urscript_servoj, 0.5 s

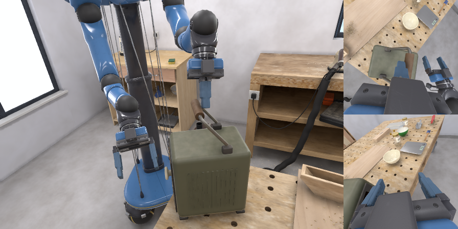R joints -4 33 69 -14 -43 20, 819 -195 1128, 86 -10 -50, -15 -99 -7, 94. L joints -13 67 47 7 -85 -1, 818 25 1284, 45 -22 -87, -28 -96 10, 0. Torso joints 830. Camera 1325 -230 1578, -83 25 -49, 34 94 -9
servoj([-0.0772, 0.5791, 1.1995, -0.2422, -0.7522, 0.3538]) # right
rq_move(0) # right
servoj([-0.2209, 1.1629, 0.8229, 0.1138, -1.4785, -0.0163]) # left
rq_move(255) # left
set_torso([0.830])

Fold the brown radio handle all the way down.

servoj([-0.0808, 0.5837, 1.1893, -0.2476, -0.7482, 0.3594]) # right
servoj([-0.3136, 1.1698, 0.6610, 0.0416, -1.3776, 0.0542]) # left
